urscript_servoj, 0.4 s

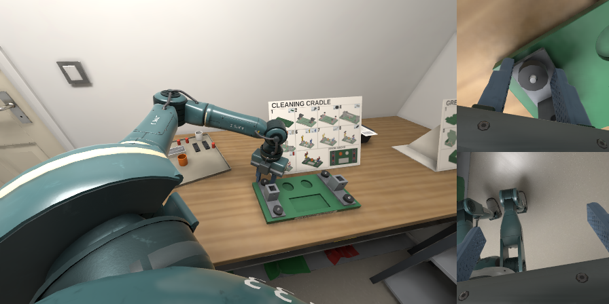R joints -4 124 31 113 131 -97 36, 329 -319 321, 0 0 -100, 0 -100 0, 110. L joints 93 58 -104 108 -92 79 -116, 438 269 39, 0 0 -100, 25 -97 0, 41. Torso joints 325. Base. Head 49 37. Camera 86 66 467, 52 61 -60, 76 -65 0
servoj([-0.0702, 2.1660, 0.5351, 1.9640, 2.2909, -1.6899, 0.6248]) # right
rq_move(0) # right
servoj([1.6301, 1.0083, -1.8163, 1.8767, -1.5983, 1.3715, -2.0206]) # left
rq_move(160) # left
set_torso([0.325])
set_base([0.000, 0.000, 0.0000])
set_head([0.8622, 0.6484])

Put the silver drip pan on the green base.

servoj([-0.0698, 2.1676, 0.5363, 1.9647, 2.2922, -1.6898, 0.6263]) # right
servoj([1.6979, 1.1677, -1.7752, 1.9392, -1.5553, 1.4661, -1.8784]) # left
